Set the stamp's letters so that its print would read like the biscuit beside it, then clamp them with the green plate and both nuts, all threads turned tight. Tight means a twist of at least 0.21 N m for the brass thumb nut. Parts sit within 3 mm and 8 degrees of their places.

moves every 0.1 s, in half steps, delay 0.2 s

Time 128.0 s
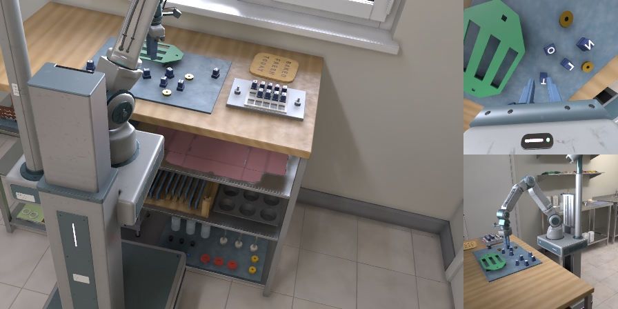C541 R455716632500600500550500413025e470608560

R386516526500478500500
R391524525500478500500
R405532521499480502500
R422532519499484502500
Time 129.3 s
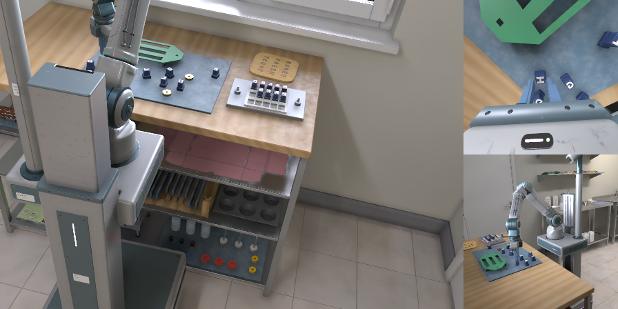C541 R416725641500600500571500429025e457618580

R500530500
R501528498
R500522500
R500514500
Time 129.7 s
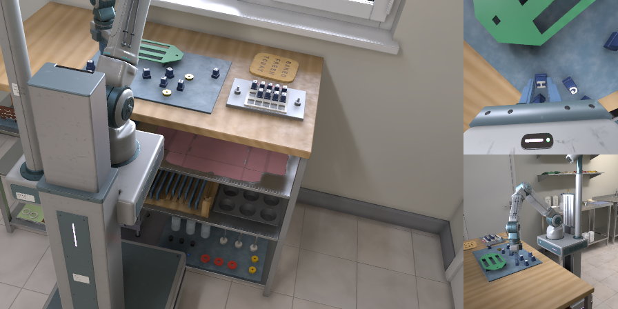C541 R416730641500600500571500430025e456620582

hold
hold
R500500500500500500475
hold
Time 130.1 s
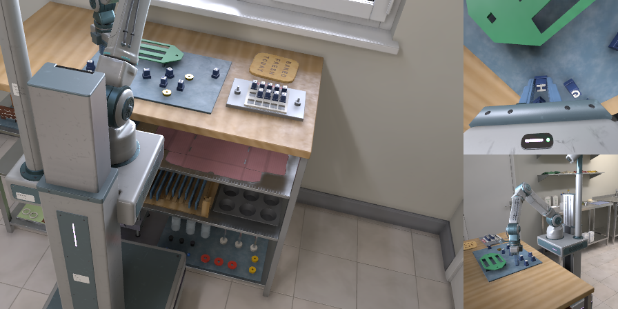C541 R416733641500600500571500430025e456621583

hold
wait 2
R500490500
R500478500
R500454500
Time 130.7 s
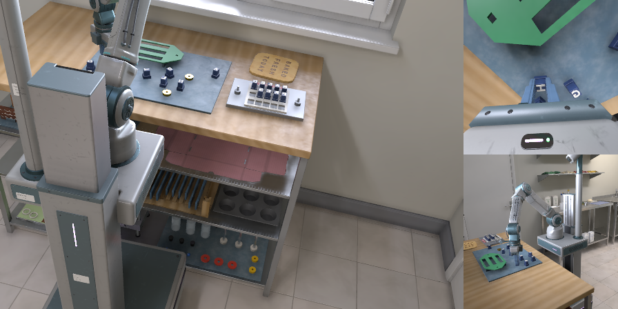C541 R416732641500600500571500430020e456621583

R507436498500502500500
R532426493497510501500
R559434486497518501500
R589460479497522503500
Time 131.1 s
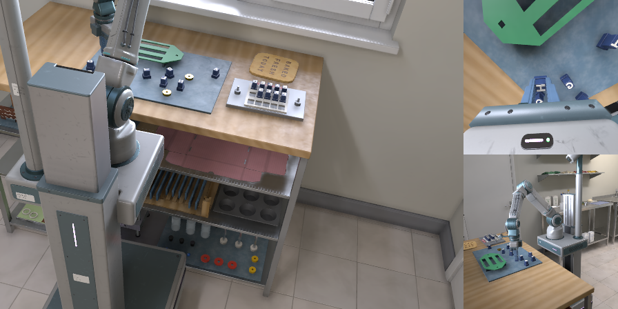C541 R416722641500600500571500429020e457618579

R604484473499522504500
R614498474497524503500
R614500474497524501500
R614500474497522501500
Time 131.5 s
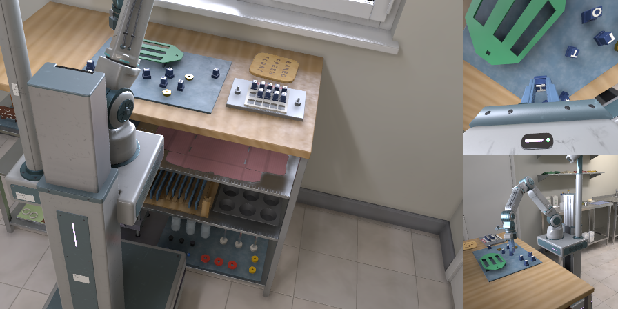C541 R432715637498600499561501421020e463611569

R614500472497522501500
R614500472497524501500
R614500472497524501500
R614500472497522501500
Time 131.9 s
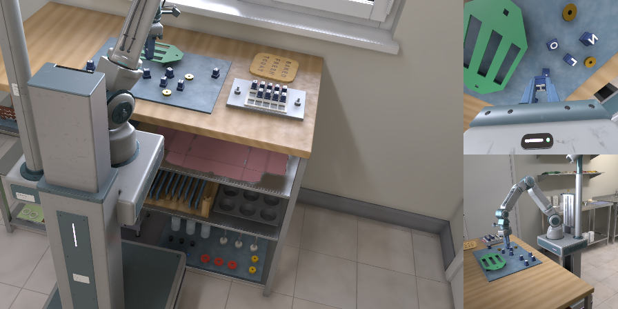C541 R458715631496600498545500411020e471609561

R614500472497522501500
R614500474497522501500
R614500474497524501500
R614500474497524501500
